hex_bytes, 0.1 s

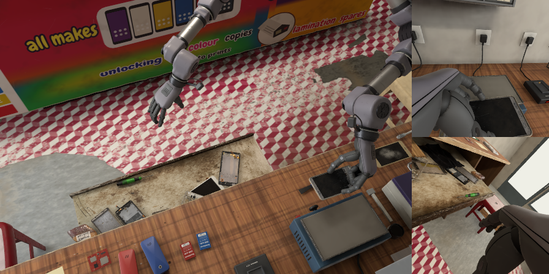R -118 1117 798, 0 100 0, -73 0 -68, 96, tips 15 -12 123, 26 105 124, 5 106 125, -16 106 122, -40 102 103. L 400 930 437, -57 78 -26, -48 -6 88, 37, tips 13 -10 124, 23 -79 126, 5 -45 63, -12 -43 55, -28 -40 51. Base. Camera 1220, 1 85 53, 100 -2 0

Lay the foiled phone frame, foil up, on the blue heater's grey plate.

80080080080080080000080080080080080080080080080080080080080080080082C6EB8388207FE7D5C4C800800800800800800800800800800800800800800800800800800
